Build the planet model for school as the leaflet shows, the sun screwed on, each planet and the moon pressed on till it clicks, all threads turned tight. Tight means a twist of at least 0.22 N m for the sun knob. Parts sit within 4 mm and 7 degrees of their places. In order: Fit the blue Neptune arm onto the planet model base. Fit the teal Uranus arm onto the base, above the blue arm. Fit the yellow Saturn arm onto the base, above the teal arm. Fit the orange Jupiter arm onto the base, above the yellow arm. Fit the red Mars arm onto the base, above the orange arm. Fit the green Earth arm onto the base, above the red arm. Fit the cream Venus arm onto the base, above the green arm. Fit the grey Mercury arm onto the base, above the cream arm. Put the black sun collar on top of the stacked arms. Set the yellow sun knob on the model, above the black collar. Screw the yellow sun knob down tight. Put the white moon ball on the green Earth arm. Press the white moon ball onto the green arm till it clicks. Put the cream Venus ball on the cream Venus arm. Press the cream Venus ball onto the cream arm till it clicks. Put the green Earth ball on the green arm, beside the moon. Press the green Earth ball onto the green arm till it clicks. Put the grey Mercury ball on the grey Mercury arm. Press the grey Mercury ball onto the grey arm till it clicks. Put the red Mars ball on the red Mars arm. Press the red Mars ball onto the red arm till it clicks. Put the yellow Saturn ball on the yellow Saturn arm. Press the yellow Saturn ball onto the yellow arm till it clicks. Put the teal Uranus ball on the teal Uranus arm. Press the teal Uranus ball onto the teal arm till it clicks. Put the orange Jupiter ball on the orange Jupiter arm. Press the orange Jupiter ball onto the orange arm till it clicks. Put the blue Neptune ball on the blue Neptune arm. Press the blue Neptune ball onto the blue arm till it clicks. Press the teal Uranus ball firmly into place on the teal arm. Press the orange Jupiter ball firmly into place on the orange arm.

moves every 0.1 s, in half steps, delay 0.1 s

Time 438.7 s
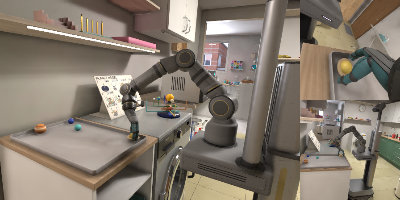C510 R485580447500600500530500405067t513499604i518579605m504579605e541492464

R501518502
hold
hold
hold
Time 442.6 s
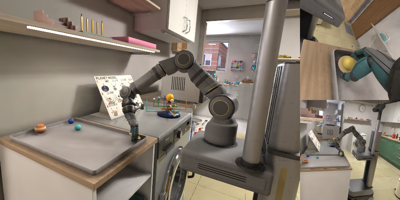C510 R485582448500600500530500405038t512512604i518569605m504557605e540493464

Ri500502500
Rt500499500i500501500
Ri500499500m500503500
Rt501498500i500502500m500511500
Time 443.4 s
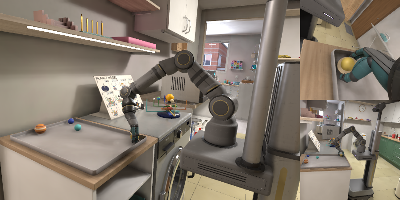C510 R485582448500600500530500405049t513509604i518571605m504570605e540493464

hold
hold
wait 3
Rt500496500i500505500m500505500
Rt500494500i500506500m500506500
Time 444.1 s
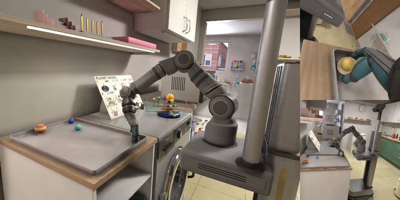C510 R485582448500600500530500405057t513504604i518574605m504574605e540493464

hold
hold
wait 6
R500488500
R500474500
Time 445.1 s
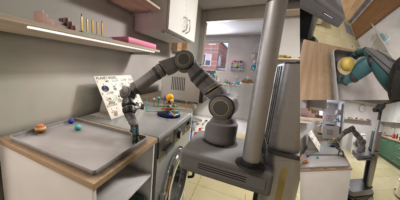C510 R485582448500600500530500405067t512499604i518579605m504579605e540493464

R500458500
R502448499t500505500i500496500m500497500
R500448494t500504501i500497501m500499501
R500454485t500508501i500494501m500497501
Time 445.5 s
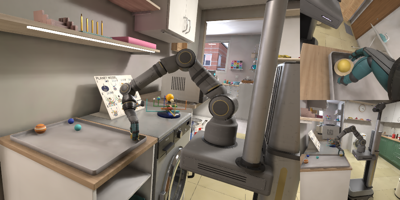C510 R485576447500600500530500405063t513501604i518577605m504578605e542490463

R498468476t500505500i500495500m500495500
R498484468t500509500i500490500m500490500
R498496468t500501500i500501500m500499500
R497504472t500506500i500497500m500498500
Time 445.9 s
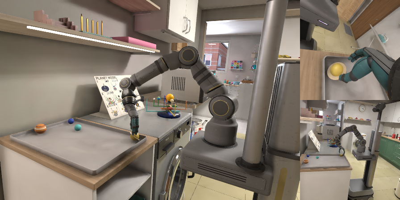C510 R485571443500600500530500405048t513509605i518569606m504571605e543488461

R497508482t500502500i500497500m500496500
R499512490t500503500i500497500m500495500
R499512498t500502500i500497500m500495500
R500512500t500504500i500497500m500499500
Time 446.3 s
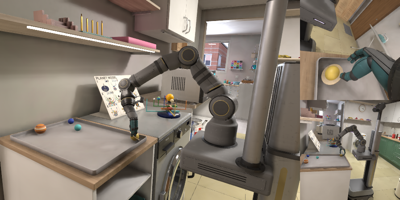C510 R485572440500600500530500405043t513512605i518567606m504568605e543489460

R496510499t500501500i500498500m500498500
R489510497m500499500
R484510494
R482512494
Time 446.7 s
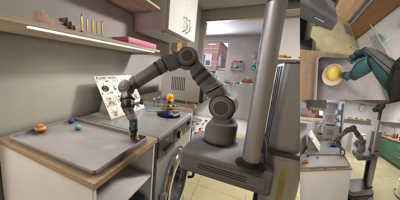C510 R484574440500600500530500405039t513513605i518565606m504566605e541490460

R484514494
R484514494
R486514493
R488512495
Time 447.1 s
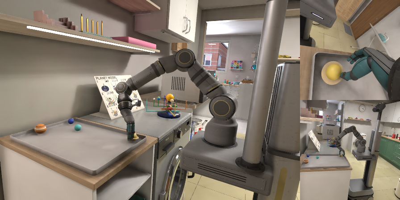C510 R481576439500600500530500405040t513513605i518565606m504566605e538492461

R491508498
hold
R494494500
R491484498
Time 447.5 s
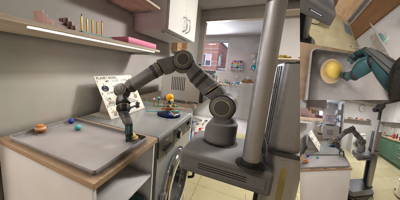C510 R480578438500600500530500405040t513513605i518565606m504566605e537493461

R493470498
R496460499
R500466500e508488490
Re504492491
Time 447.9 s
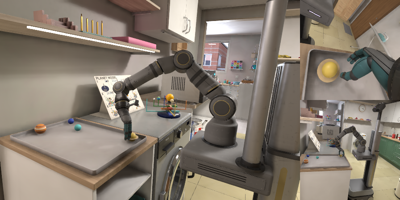C510 R478573438500600500530500405040t513513605i518565606m504566605e538492460

hold
hold
hold
R503498503t500498500i500503500m500502500
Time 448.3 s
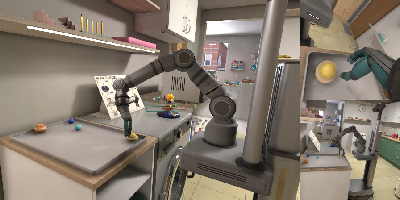C510 R479572438500600500530500405040t513513605i518565606m504566605e538492459

R504498507t500492500i500508500m500508500
R508498514t500487500i500513500m500513500
R511498520t500488500i500511500m500512500
R515498525
R518498528499500498500
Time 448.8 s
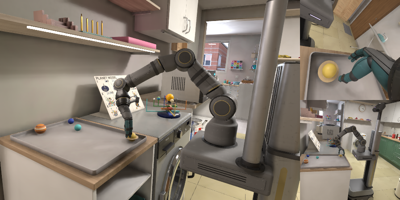C510 R480572440500600500530500405064t512501605i518578606m504578606e540491460

R518498530
R518498530
R518504528
R514510523
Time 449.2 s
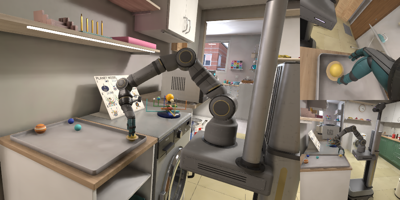C510 R482571444500600500530500405068t512499605i518579606m504580605e541490461

R511520518
R507528513
R504536507
R503538503
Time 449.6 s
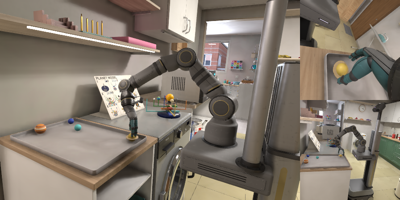C510 R484575447500600500530500405068t512499605i518579606m504580605e541491462

R501536502
R501530502
R501522502
R500514500
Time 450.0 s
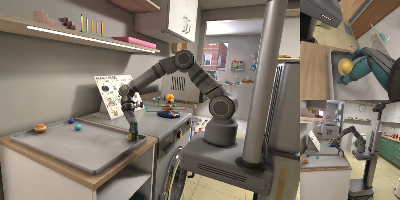C510 R484580447501600500530500405068t512499605i518579606m504580605e539493463

R500508500
hold
hold
Rt500501500i500499500m500498500
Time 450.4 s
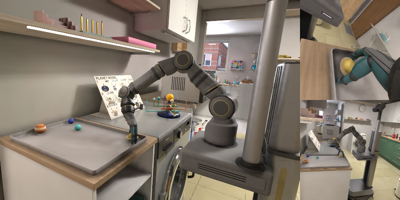C510 R484582447501600500530500405068t512499605i518579606m504580605e539493463

Rt500507500i500494500m500492500
Rt500510500i500490500m500488500
Rt500510500i500490500m500488500
Rt500509500i500491500m500489500
Rt500500499i500499500m500495500
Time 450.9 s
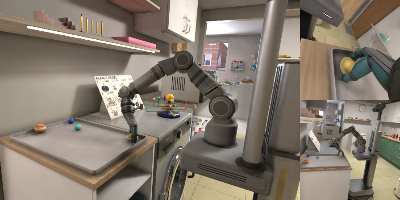C510 R484582447501600500530500405047t512508605i518569606m504566606e539493463

Rt500499500m500500499
Rt501503499i500498499m500501499
Rt501509500i499495499m500499499
Rt501510499i499494499
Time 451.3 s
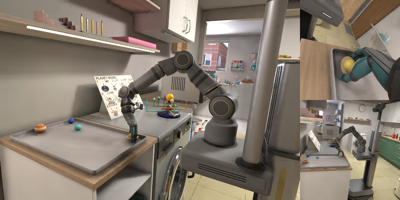C510 R484582447501600500530500405044t513510604i518568605m504565605e539493463

Rt500511499i500492499m500495500
Ri500491499m500495500
Rt500508499i500491499m500495499
Rt500509499i500491499
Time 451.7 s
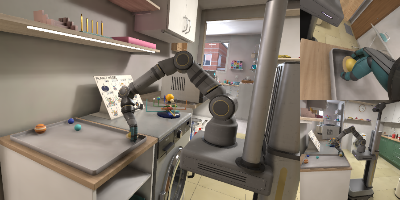C510 R484582447501600500530500405036t513514604i518565605m504561605e539493463

hold
Rm500498500
hold
hold
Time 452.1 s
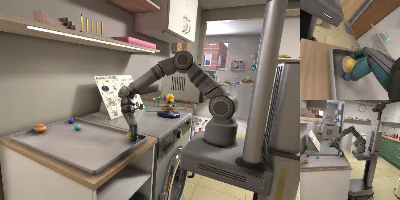C510 R484582447501600500530500405036t512514604i518564605m504560604e539493463

R502490501
R502478501
R503458505498506501500
R507446513498516501500
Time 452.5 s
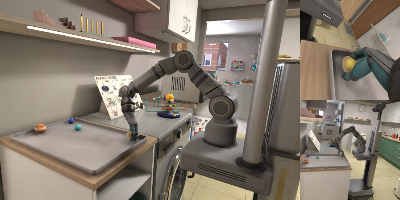C510 R484579447501600500530500404036t512514604i518564605m503560605e540492463

R517438527498536501500
R525442541500558500500
R530454558498580499500
R526466576498596499500
